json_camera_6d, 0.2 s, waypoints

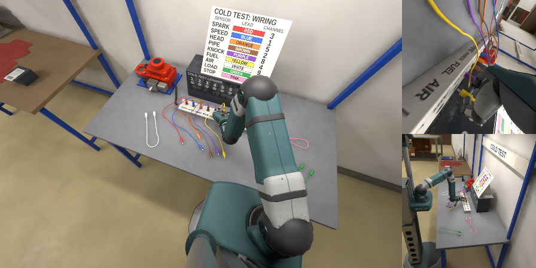R 136 -140 944, 46 -59 66, -88 -38 28, 2, tips 17 34 107, 18 56 109, 6 46 63. Base. Head 21 61. Camera 840, 0 -48 -88
{"arm": {"position": [0.136, -0.140, 0.944], "rotation": [-0.091, 0.712, 0.696, -0.882, -0.382, 0.276], "gripper": 0.002, "thumb": [0.017, 0.034, 0.107], "index": [0.018, 0.056, 0.109], "middle": [0.006, 0.046, 0.063]}, "base": [0.000, 0.000, 0.000], "head": [0.361, 1.072]}

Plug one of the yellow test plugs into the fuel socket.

{"arm": {"position": [0.136, -0.139, 0.944], "rotation": [-0.090, 0.712, 0.696, -0.882, -0.382, 0.277], "gripper": 0.000, "thumb": [0.018, 0.044, 0.102], "index": [0.020, 0.046, 0.103], "middle": [0.006, 0.046, 0.063]}, "base": [0.000, 0.000, 0.000], "head": [0.361, 1.072]}
